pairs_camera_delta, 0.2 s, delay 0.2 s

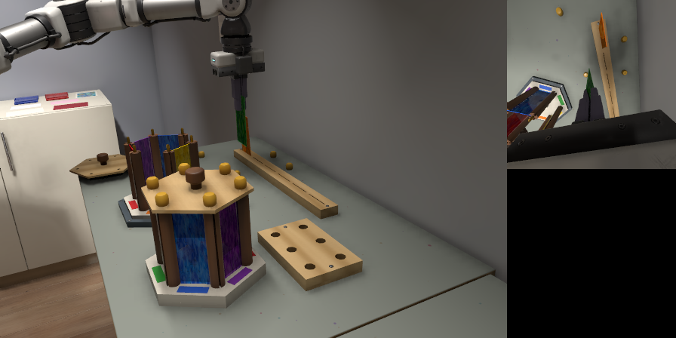R -31 -148 995, 4 92 39, 91 -20 37, 1. Base. Camera 388, -5 -93 -35

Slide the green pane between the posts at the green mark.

position x=-53 y=-16 z=-81 rotation rx=+2.1 ry=-0.6 rz=+1.2 grip=-1 | base forward=+0 left=+0 turn_left=+0.0
